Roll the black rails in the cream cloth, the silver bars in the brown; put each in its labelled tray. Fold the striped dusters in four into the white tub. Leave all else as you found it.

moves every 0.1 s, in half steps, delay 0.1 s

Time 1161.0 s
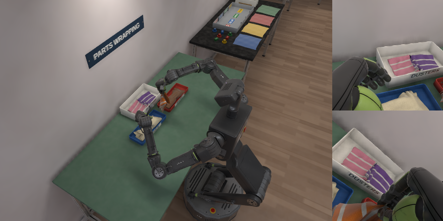C547 R491793560511599509418504557000t515536625i523550626m504551625r488547622l472549610e573750582 L466803515535574558585500448057t515489624i521417625m504417625r488417622l473415609e491813415

R504500500500518500500 L515490517
R506498501500518500500 L515490517502500499500
R506498501498518501500 L515492517
R506500499498518501500 L515492517
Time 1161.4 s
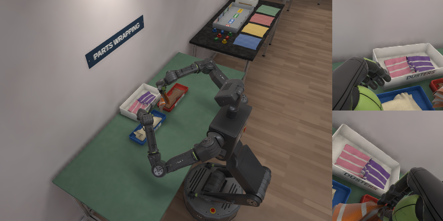C547 R491793560511599507427503568000t515536625i523550626m504551625r488547622l472549610e571749580 L468801518535573558585500448057t515489624i521417625m504417625r488417622l473415609e491813418

R506500499500518500500 L515490517
R506500501500518500500 L515490517
R504500500501518502500 L515492517502500499500
R504500500501518502500 L517492515
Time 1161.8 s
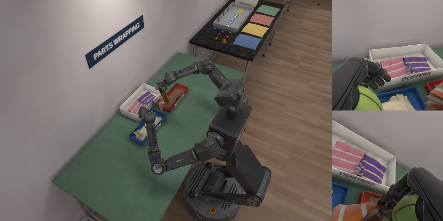C547 R492794560512599505437503577000t515536625i523550626m504551625r488547622l472549610e569749578 L471800522536573558585500448057t515489624i521417625m504417625r488417622l473415609e490812421

R504498500498518501500 L515490517
R504500500498516501500 L515490517
R506500501500516500500e493496488 L515492517502502499500
R506500501500518500500 L515492517
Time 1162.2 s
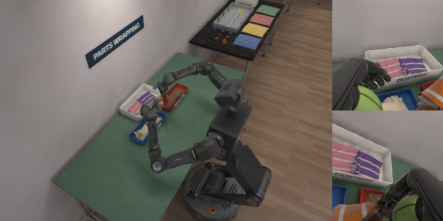C547 R492794559511599503447503585000t515536625i523550626m504551625r488547622l472549610e567749576 L474798525536572559585500447057t515489624i521417625m504417625r488417622l473415609e489812425

R506498499498518501500 L515492517
R506500499498518501500 L516492514
R504500500499514503500 L512492511
R503500501500510500500 L508492509
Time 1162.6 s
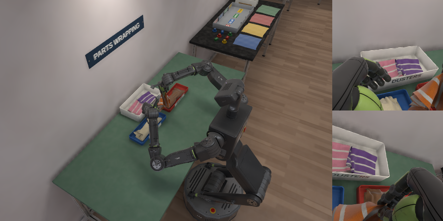C547 R493794559511599501460504591000t515536625i523550626m504551625r488547622l472549610e566748573 L477797529537572559585500447057t515489624i521417625m504417625r488417622l473415609e489812428

R503498501 L506494506
hold
hold
hold
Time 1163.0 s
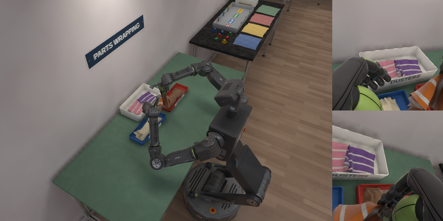C547 R493795559511599501462504593000t515536625i523550626m504551625r488547622l472549610e565749572 L477796530537572559585500447057t515489624i521417625m504417625r488417622l473415609e488812429

hold
R506498501 L504498502
hold
R504496502
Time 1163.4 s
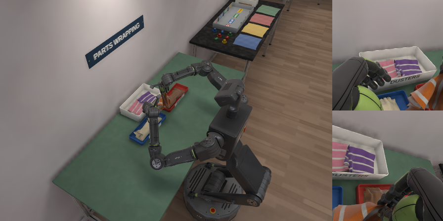C547 R493795559511599501462504593000t515536625i523550626m504551625r488547622l472549610e565749573 L477796530537572559585500447057t515489624i521417625m504417625r488417622l473415609e488812429

hold
R503498501
hold
hold
hold
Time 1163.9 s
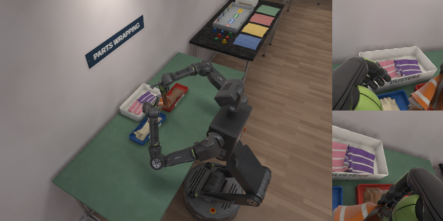C547 R493794559511599501462504593000t515536625i523550626m504551625r488547622l472549610e565749573 L477796530537572559585500447057t515489624i521417625m504417625r488417622l473415609e488812429

hold
hold
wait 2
L509500504t500507500i500493500m500493500r500493500l500493499
L517500508
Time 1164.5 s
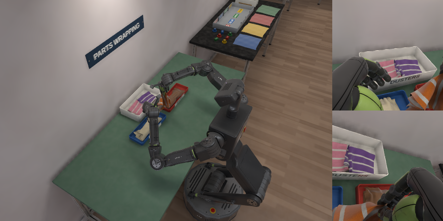C547 R493794559511599501462504593000t515536625i523550626m504551625r488547622l472549610e565749573 L477796530537572559585500447057t515489624i521417625m504417625r488417622l473414609e488812429

L523500514
L525502517
L523504518
L523504518502498499500
